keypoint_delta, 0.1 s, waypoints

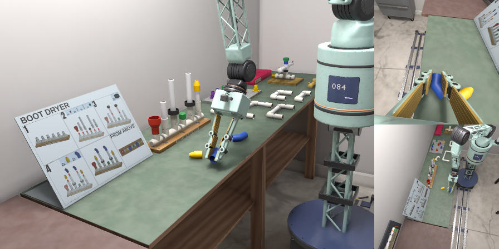R 70 593 1282, -36 83 -43, -78 -1 63, 30. Base. Camera 650, -2 34 94, 100 6 0

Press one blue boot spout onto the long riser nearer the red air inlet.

R475447511467519571524519544 B501500500
